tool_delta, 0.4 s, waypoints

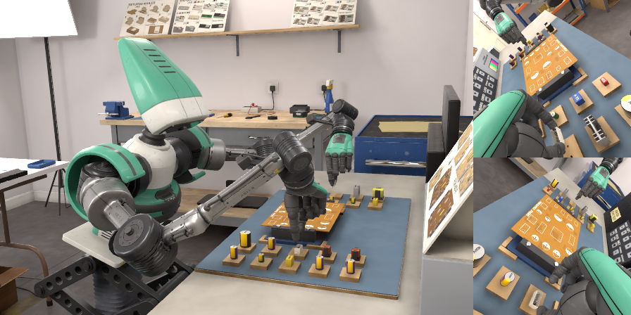R 120 367 988, 1 100 3, 36 -3 93, 21, tips 15 21 124, 15 72 125, 6 43 74, -10 40 66, -21 39 60. L 271 365 1397, -1 100 -3, 36 4 93, 9, tips 15 -30 124, 16 -64 125, 6 -43 70, -10 -40 62, -21 -40 56. Base. Camera 1282, -1 20 98, 100 3 0

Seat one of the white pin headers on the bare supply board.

R500500500500500500499t500500500i500500500m500500501r500500500l500500500 L545415490500500500491t501488497i501511497m500500496r500500496l500499497
